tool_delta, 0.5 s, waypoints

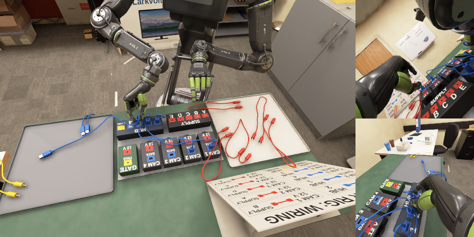R -128 531 359, 12 76 -64, -98 -1 -20, 3, tips 10 35 124, 16 60 126, 7 45 63, -10 43 56, -22 42 51. L 83 464 409, 3 67 -74, 16 73 67, 12, tips 15 -27 124, 15 -66 125, 6 -43 74, -10 -41 66, -21 -39 59. Base. Camera 625, 4 82 56, 100 -5 0

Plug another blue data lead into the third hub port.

R498500500501511500498t502509497i501489496m500500500r499499500l500500500 L500500500500500500501t500500500i500500500m500500500r500500499l501501499 B500500500
